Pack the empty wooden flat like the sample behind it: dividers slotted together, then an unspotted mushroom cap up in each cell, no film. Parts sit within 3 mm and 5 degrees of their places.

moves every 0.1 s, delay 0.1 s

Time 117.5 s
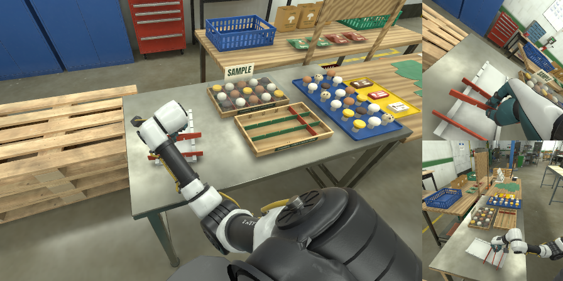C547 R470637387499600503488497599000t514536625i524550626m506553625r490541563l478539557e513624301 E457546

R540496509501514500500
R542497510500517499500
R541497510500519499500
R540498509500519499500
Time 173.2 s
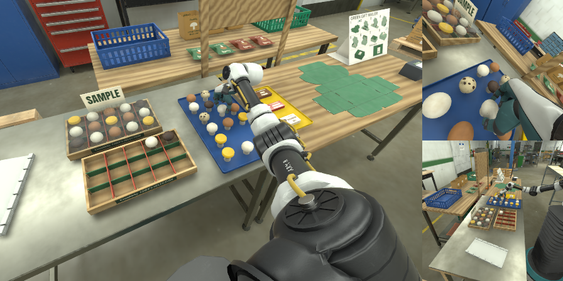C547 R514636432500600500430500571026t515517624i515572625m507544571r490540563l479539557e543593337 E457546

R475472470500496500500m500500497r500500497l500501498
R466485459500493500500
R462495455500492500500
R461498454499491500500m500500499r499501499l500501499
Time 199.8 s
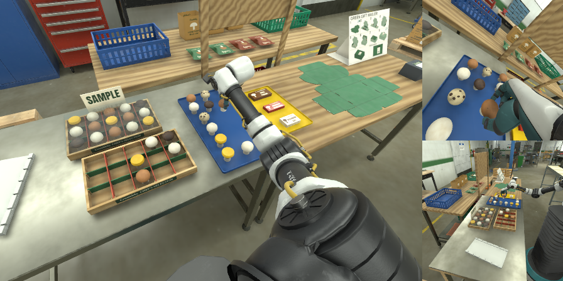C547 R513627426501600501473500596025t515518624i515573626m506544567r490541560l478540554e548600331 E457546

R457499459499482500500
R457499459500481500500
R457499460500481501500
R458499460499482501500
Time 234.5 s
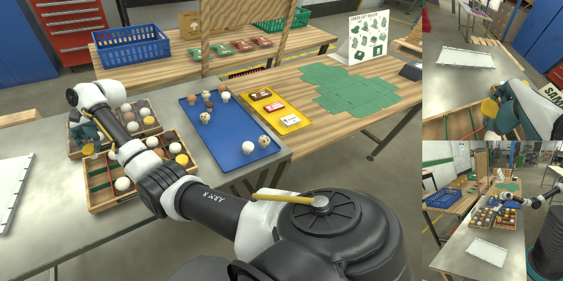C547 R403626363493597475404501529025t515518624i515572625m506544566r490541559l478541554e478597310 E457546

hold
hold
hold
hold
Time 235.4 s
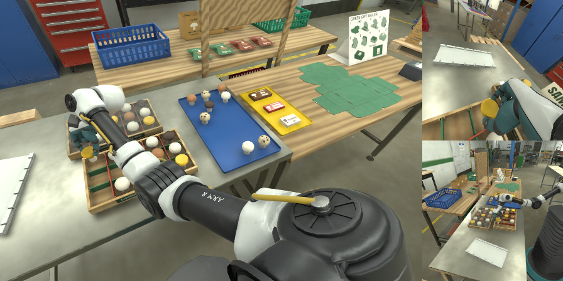C547 R401632364493597475405501530025t515518624i515572625m506544566r490541559l478541554e478597309 E457546

R501523498
R500515498
R500506499
hold
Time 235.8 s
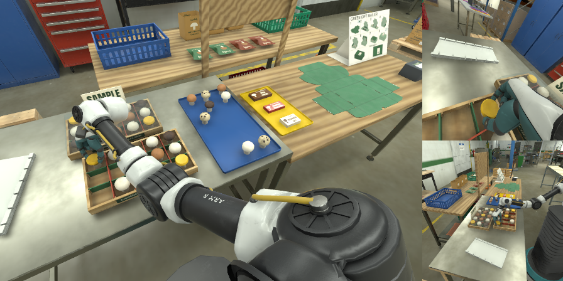C547 R402641363493597475404501530025t515518624i515572625m506544566r490541559l478541554e479598309 E457546

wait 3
R500499498t500503500i500497500
R500500498t500499500i500500501
R500499498t500498500i500502500
R501496499t500496500i500504500
R504486499t500490500i500512499m500500502r500500502l500500501
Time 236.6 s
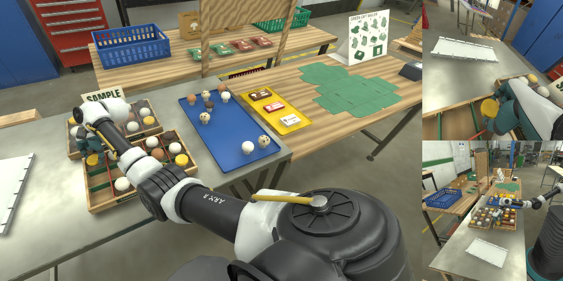C547 R402641364493597475405500530027t515517624i515573626m506544566r490541559l478541554e479599309 E457546

R510478500i500512499m500499505l500500502
R527478502t500494500i500508500m500500506l500500503
R544485504500498500500m500500505r500500502l500500502
R556492506500496500500m500500503r500500502l500500502
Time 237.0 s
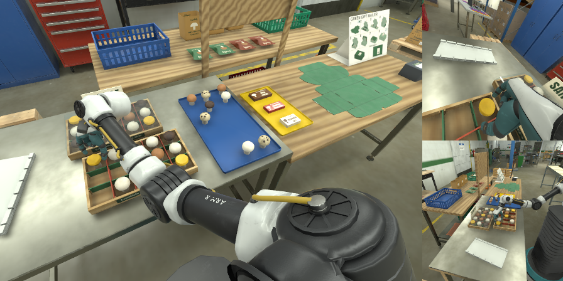C547 R407635364493597476405500530041t515508624i515585625m506544570r490541561l478541556e482601309 E457546

R558496507500493500500m500500502r500500502
R558498507499492500500r500500502l500500501
R557498507499492500500r500500502
R557499506499492500500r500500502l501499501
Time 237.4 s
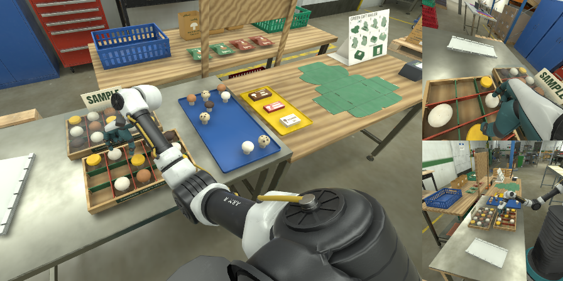C547 R429633367494597475403500522042t515508624i515585626m506544574r490541564l478541558e498611313 E457546

R558498506500492500500
R557498506500492500500
R556498506500492499500l500499501
R557498507500492499500
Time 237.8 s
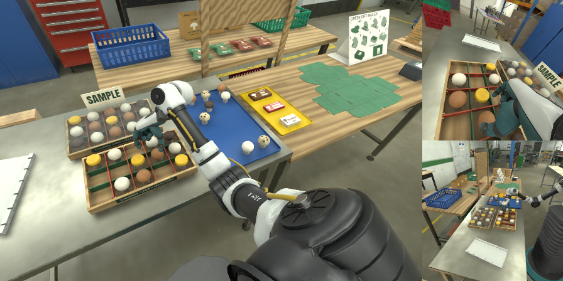C547 R453633370497597475401500511042t515508624i515585626m506544574r490541565l479540559e519614320 E457546

R558498507499492500500
R558499507499492500500
R557498506500492500500
R557498506500492500500
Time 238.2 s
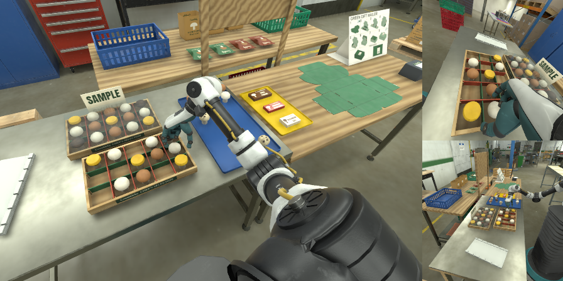C547 R477633374500597475400500500042t515508624i515585626m506544574r490541565l478539559e543609325 E457546

R556498506500492500500
R557498507499492500500
R557498507499492500500
R556498506500492500500
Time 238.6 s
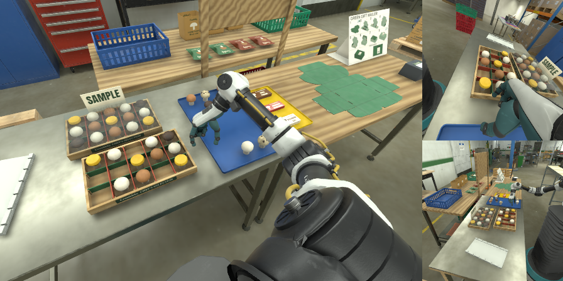C547 R500633377503597475401500488042t515508624i515585626m506544574r490541565l478539559e564597328 E457546

R556499506500493500500
R556499506500494500500
R553500505500495500500
R542503504500497499500
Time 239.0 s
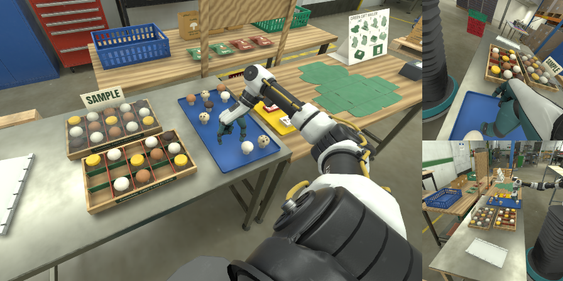C547 R524633381505597475402500478042t515508624i515585626m506544574r490541565l478539559e576584328 E457546

R527505502
R513504500
hold
hold
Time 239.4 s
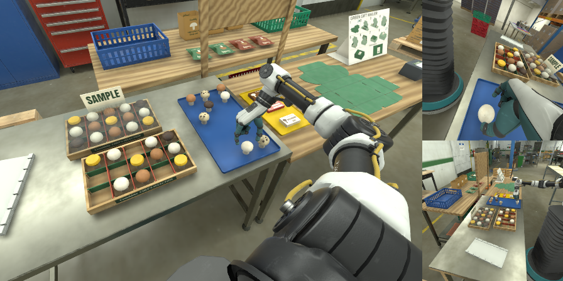C547 R536635382506597475403500476042t515508624i515585626m506544574r490541565l478539559e579579328 E457546

hold
R500498499
hold
hold
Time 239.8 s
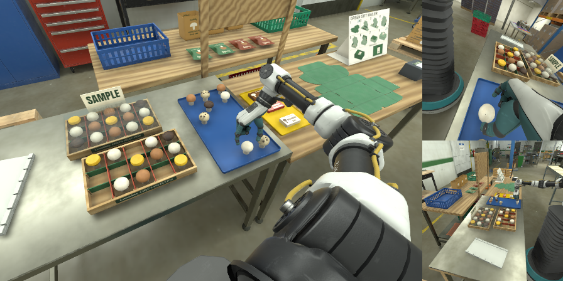C547 R537635382507597475403500476042t515508624i515585626m506544574r490541565l478539559e579579328 E457546

hold
hold
R499498498
hold
R499498498
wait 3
R499508499500499500500t500505500i500496500
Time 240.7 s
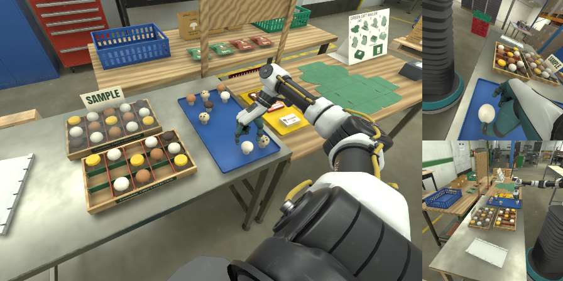C547 R536635382507597475403500476042t515508624i515585626m506544574r490541565l478539559e580579328 E457546

R499517500
R498518499499499501500t500505500i500496500
R499512499t500504500i500496500
R499505498t500504500i500495500
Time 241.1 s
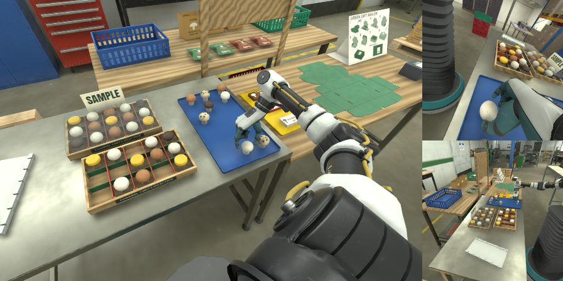C547 R536641382506596474403499475035t515513624i515581626m506544574r490541565l478539559e576584328 E457546

Ri500495500
R500498498t500504500i500495500
Rt500504500i500494500
Rt500504500i500494500
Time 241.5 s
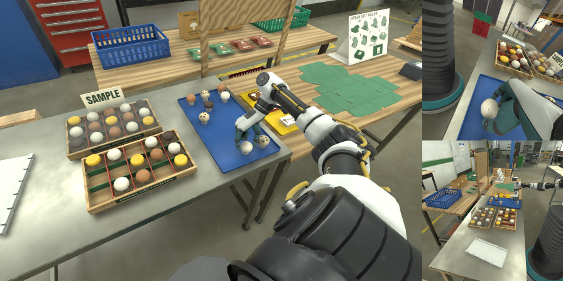C547 R536642382506596474403499475028t515517624i515575626m506544574r490541565l478539559e575586328 E457546

Rt500501500i500497499
Rt501505499i501494498m500500498r500500499l501500499
R500496499i501494499m500500497r500500497l501500497
R500488498t501507499
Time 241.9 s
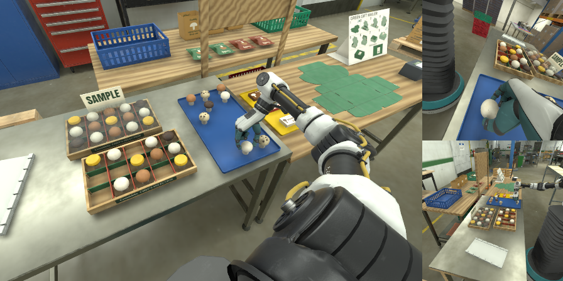C547 R536642382506596474403499475026t515517624i515573625m507544573r490541565l479539559e575586328 E457546

R498478498m500500497r500500497
R493467497m500500497r500500497l500501498
R484463494t500506500m500500497l500501498
R468471490
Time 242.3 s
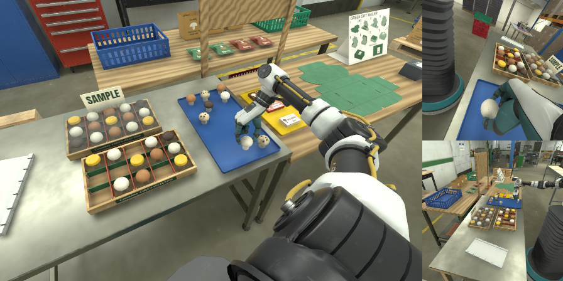C547 R534633382506597475403500474025t515518624i515573626m507544569r490541561l479539556e578581328 E457546

R454484486m500500498r500501498l500501498
R446494485
R446497485500501500500
R446498485
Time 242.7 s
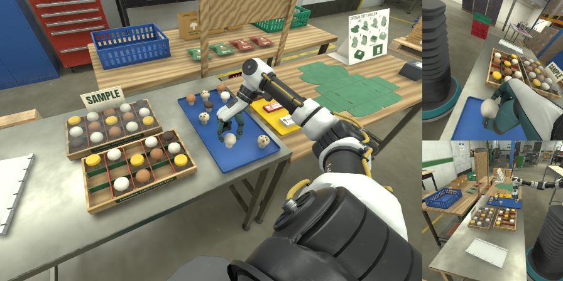C547 R516627377506597475403500475025t515518625i515573626m507544567r490541559l478541553e575583329 E457546

R447498485
R447499484
R446499484
R446498485501501500500
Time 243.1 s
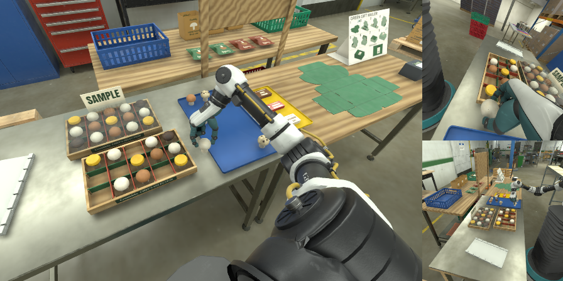C547 R494627371506596474403500475025t515519625i515573626m507544567r490541559l478541553e561597329 E457546

R447498485
R447498484
R447498484
R447498484
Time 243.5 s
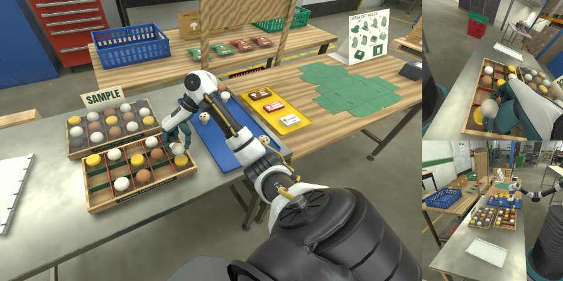C547 R472627365506597475403500476025t515519625i515573626m507544567r490541559l478541553e539608326 E457546

R447498484
R447498484
R447498485501501500500
R447498485
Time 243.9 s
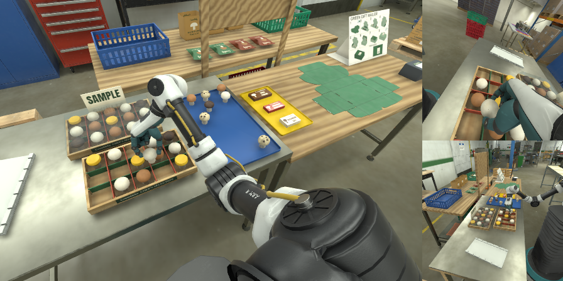C547 R451627359506597475403500476025t515519625i515573626m507544567r490541559l478541553e514612320 E457546

R447498484
R447498484
R448498485
R449498485500501501500
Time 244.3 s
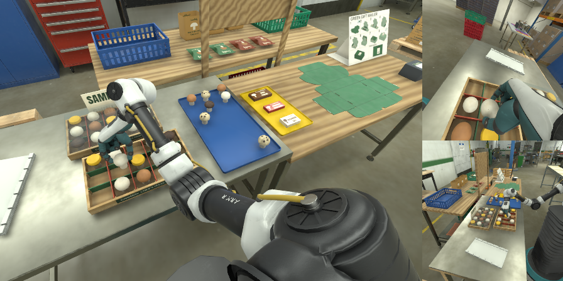C547 R429627353506597475403500477025t515519625i515573626m507544567r490541559l478541553e494608313 E457546

R453498486
R462498488
R473498491
R486498495501500500500
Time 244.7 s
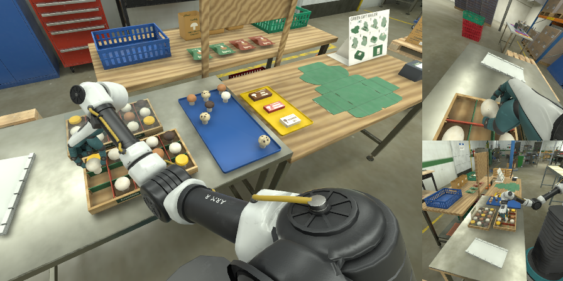C547 R411627348506596474403500478025t515519625i515573626m507544567r490541559l478541553e481600309 E457546

hold
hold
hold
Rt499505499i501494499
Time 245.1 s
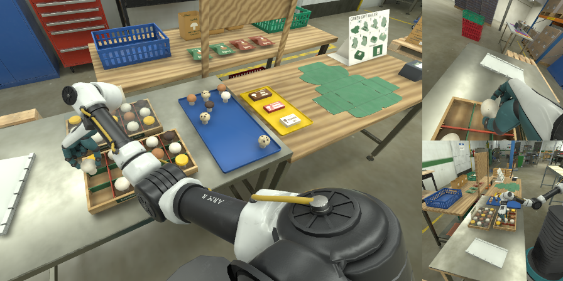C547 R409627347506597475403500477025t515519625i515573626m507544567r490541559l478541553e478598308 E457546

hold
hold
hold
hold
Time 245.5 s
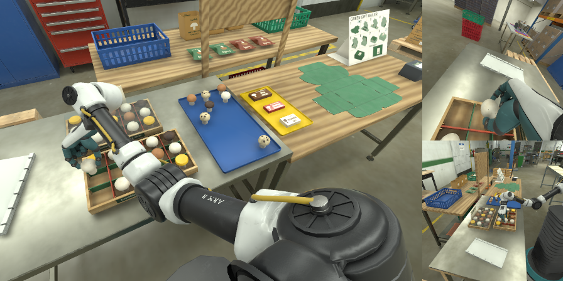C547 R409627347506597475403500477025t514518624i516573625m507544567r490541559l478541553e478598308 E457546

R501499499
hold
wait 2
R501508499
R501518499500501500500
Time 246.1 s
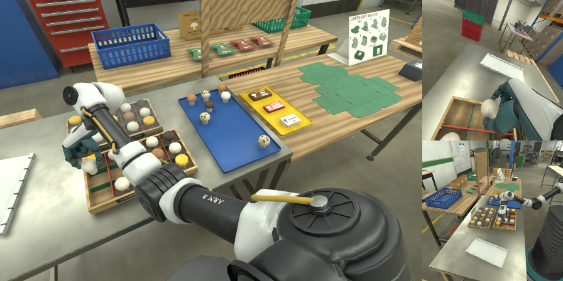C547 R409627348506597475403500477025t514518624i516573625m507544567r490541559l478541553e478598308 E457546

R501528500
R501529500
R501524499t502505499i500495499
R500516498
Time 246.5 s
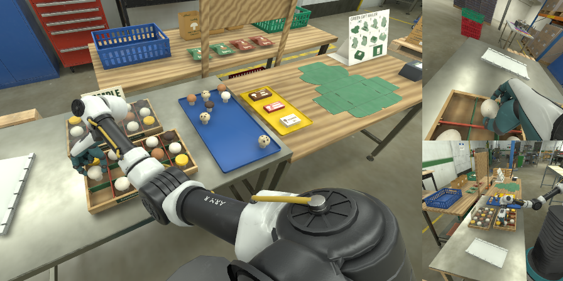C547 R410639348506597474402500478025t514518624i516573625m507544567r490541559l478541553e480600308 E457546

R500507498
hold
hold
hold
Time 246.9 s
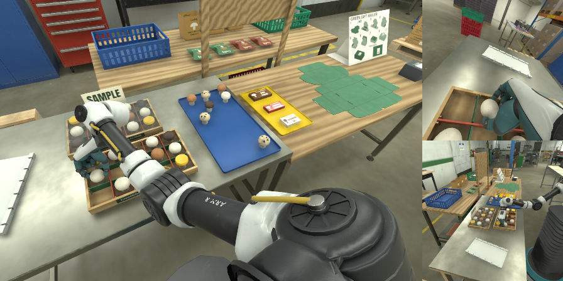C547 R410642348506597475402500478025t516518624i515572625m507544567r490541559l478541553e480601308 E457546

Rt499505499
hold
hold
R500499499t500503500i500498500
Rt501500500i500500501
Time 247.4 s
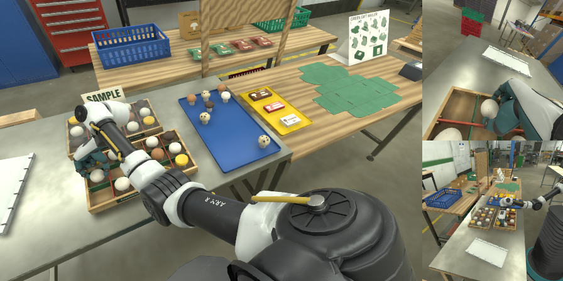C547 R410642348506597475402500478025t515518624i515572625m507544567r490541559l478541553e480601308 E457546

Rt501498500i500502500
R500496499t500496500i500504500
R500487499t500489500i500512499m500500502r500500502l500500501
R500477499t499491500m500500504r500498503
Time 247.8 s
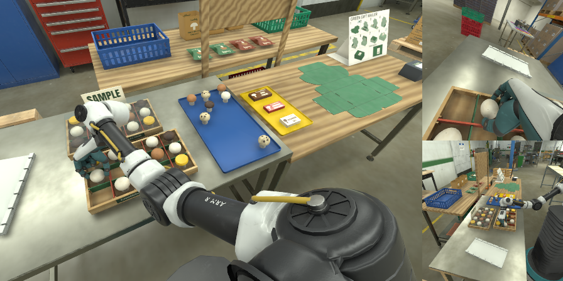C547 R410641348506597475402500478029t516515624i515576626m507544567r490541559l478541553e480601308 E457546

R500474498t500495500i500508500m500500506r500498503l500500502
R500476498r500498503
R500485498m500500503r500500502l501498503
Rm500500502r500500502l501498503
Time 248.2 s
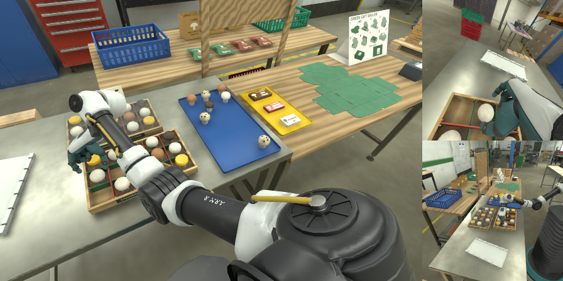C547 R410632348505597475402500478041t516508624i515586625m507544573r490539563l478541555e480600308 E457546

Rt499500500r500500502
Rr500500502l500500502
hold
Rr500501501 B498497504
Rl500500501 B496491512
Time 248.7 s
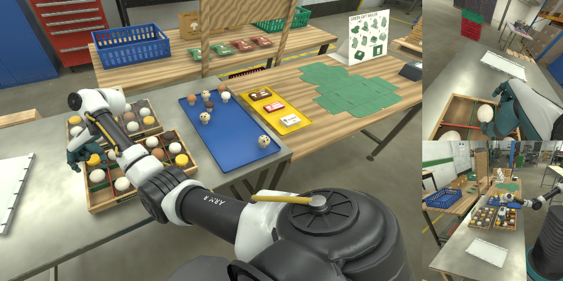C547 R410632348506597475402500478041t515508624i515586625m507544574r490539565l479539559e479600308 E457546

B493483521
B490477529
B486470536
B484466543
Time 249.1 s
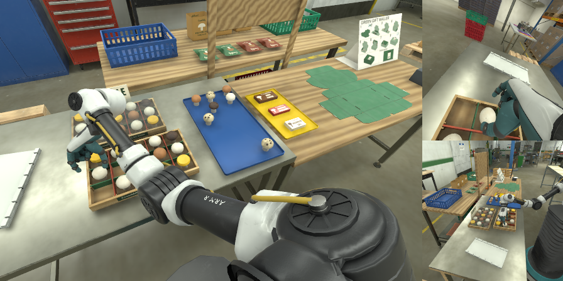C547 R410632348506597475402500478041t515508624i515586625m507544574r490540566l479539560e481600309 E457546

B483461549
B482457554
B481455556
B480453558
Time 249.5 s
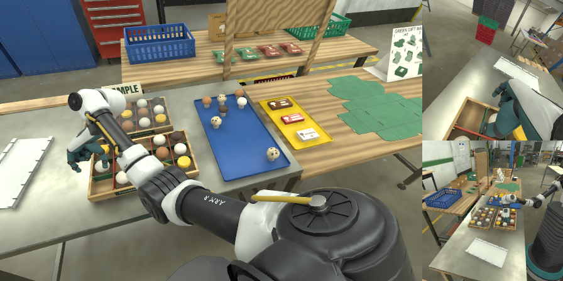C547 R410632348506597475402500478041t515508624i515586625m507544574r490540566l479539560e480600309 E457546

B480452559
B480453558
B481455556
B482458553
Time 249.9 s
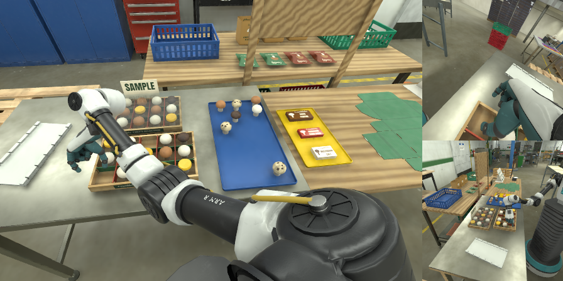C547 R410632348506597475402500478041t515508624i515586625m507544574r490540566l479539560e479599308 E457546

B484462548
B485466542
B487471536
B490478529
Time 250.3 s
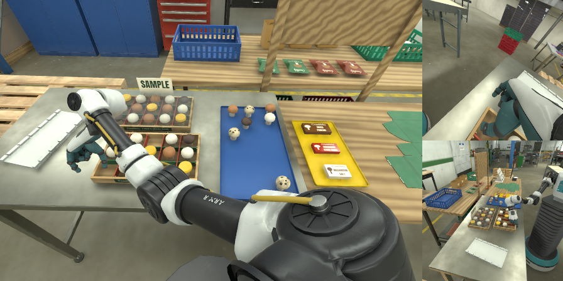C547 R409632348506597475402500478041t515508624i515586625m507544574r490540566l479539560e479599308 E457546

B493485520
B496491511
hold
hold
